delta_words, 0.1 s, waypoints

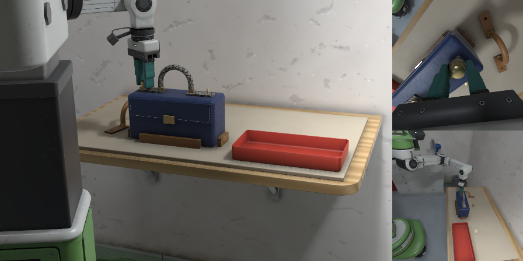R -156 421 1686, 0 100 0, -58 0 82, 33. Base. Camera 595, -1 32 95, 100 3 0

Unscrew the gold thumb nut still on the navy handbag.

R right 0 cw 42 B500500500
